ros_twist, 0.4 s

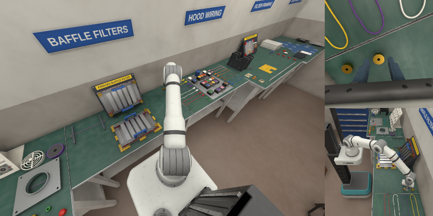R 642 -399 38, 0 1 -100, -95 31 0, 39. Base. Camera -13 108 769, 53 -36 -77, -56 -83 0

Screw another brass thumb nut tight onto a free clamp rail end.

twist: {linear: {x: -0.001, y: 0.001, z: -0.047}, angular: {x: 0.00, y: 0.01, z: 0.03}}
gripper: {position: 0.039}
cmd_vel: {linear: {x: 0.000, y: 0.000}, angular: {z: 0.000}}
